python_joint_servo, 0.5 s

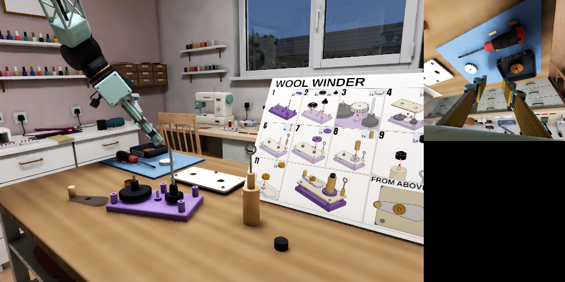R joints -32 52 90 -55 41 -63, 906 343 87, 44 -36 -83, 65 76 1, 49. Torso joints 161. Base. Camera 208 -296 270, 84 49 -22, 50 -87 -4
arm.servo_j([-0.566, 0.901, 1.573, -0.964, 0.710, -1.101])
arm.gripper.move(0.049)
torso.move(0.161)
base.move(0.000, 0.000, 0.000)

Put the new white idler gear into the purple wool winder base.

arm.servo_j([-0.526, 0.906, 1.644, -0.931, 0.787, -0.912])
